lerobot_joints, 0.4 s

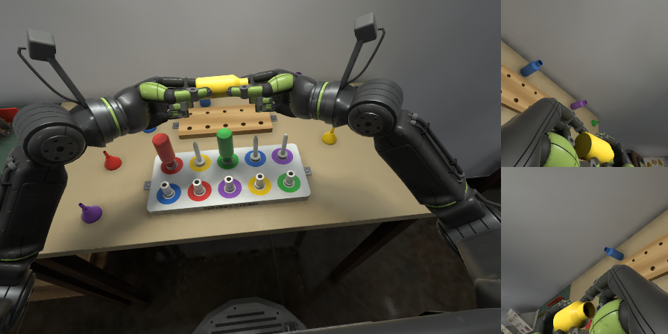R joints 37 38 -30 126 61 -48 109, 454 -18 239, -1 100 1, 94 1 -34, 19, tips 15 22 125, 15 67 126, 7 44 66, -10 42 59, -21 41 54. L joints 32 33 -20 128 61 -56 106, 452 34 241, 2 -100 1, -94 -2 34, 16, tips 15 -25 124, 16 -68 125, 7 -43 70, -10 -40 62, -21 -40 57. Torso joints 345. Base. Camera 96 -8 485, 60 -6 -80, -10 -99 0
{"right_j1.pos": 37.5, "right_j2.pos": 38.1, "right_j3.pos": -29.6, "right_j4.pos": 126.3, "right_j5.pos": 61.4, "right_j6.pos": -48.5, "right_j7.pos": 109.3, "right_grip.pos": 20, "right_thumb_x.pos": 15.2, "right_thumb_y.pos": 21.6, "right_thumb_z.pos": 124.8, "right_index_x.pos": 14.7, "right_index_y.pos": 67.0, "right_index_z.pos": 126.1, "right_middle_x.pos": 6.7, "right_middle_y.pos": 44.4, "right_middle_z.pos": 66.4, "right_ring_x.pos": -10.2, "right_ring_y.pos": 41.5, "right_ring_z.pos": 59.0, "right_little_x.pos": -21.4, "right_little_y.pos": 40.6, "right_little_z.pos": 53.8, "left_j1.pos": 31.6, "left_j2.pos": 33.1, "left_j3.pos": -20.1, "left_j4.pos": 128.1, "left_j5.pos": 61.4, "left_j6.pos": -55.8, "left_j7.pos": 105.6, "left_grip.pos": 17, "left_thumb_x.pos": 15.2, "left_thumb_y.pos": -24.6, "left_thumb_z.pos": 124.0, "left_index_x.pos": 15.6, "left_index_y.pos": -68.1, "left_index_z.pos": 125.2, "left_middle_x.pos": 6.7, "left_middle_y.pos": -43.3, "left_middle_z.pos": 70.2, "left_ring_x.pos": -9.6, "left_ring_y.pos": -40.0, "left_ring_z.pos": 62.4, "left_little_x.pos": -20.9, "left_little_y.pos": -39.9, "left_little_z.pos": 56.6, "t1.pos": 344.9, "forward.pos": 0.0, "left.pos": 0.0, "turn_left.pos": 0.0}

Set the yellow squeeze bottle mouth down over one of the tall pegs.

{"right_j1.pos": 39.8, "right_j2.pos": 45.3, "right_j3.pos": -28.2, "right_j4.pos": 119.9, "right_j5.pos": 76.0, "right_j6.pos": -47.8, "right_j7.pos": 93.9, "right_grip.pos": 39, "right_thumb_x.pos": 15.1, "right_thumb_y.pos": 10.0, "right_thumb_z.pos": 124.2, "right_index_x.pos": 14.8, "right_index_y.pos": 83.0, "right_index_z.pos": 125.4, "right_middle_x.pos": 6.7, "right_middle_y.pos": 42.9, "right_middle_z.pos": 70.0, "right_ring_x.pos": -10.2, "right_ring_y.pos": 41.5, "right_ring_z.pos": 61.1, "right_little_x.pos": -21.4, "right_little_y.pos": 40.6, "right_little_z.pos": 55.8, "left_j1.pos": 35.4, "left_j2.pos": 37.7, "left_j3.pos": -20.7, "left_j4.pos": 124.9, "left_j5.pos": 69.8, "left_j6.pos": -57.3, "left_j7.pos": 95.1, "left_grip.pos": 1, "left_thumb_x.pos": 16.2, "left_thumb_y.pos": -35.5, "left_thumb_z.pos": 122.1, "left_index_x.pos": 16.9, "left_index_y.pos": -56.8, "left_index_z.pos": 122.6, "left_middle_x.pos": 6.8, "left_middle_y.pos": -43.3, "left_middle_z.pos": 65.7, "left_ring_x.pos": -9.6, "left_ring_y.pos": -40.0, "left_ring_z.pos": 59.0, "left_little_x.pos": -21.1, "left_little_y.pos": -40.4, "left_little_z.pos": 53.6, "t1.pos": 345.0, "forward.pos": -0.1, "left.pos": 0.2, "turn_left.pos": 0.0}
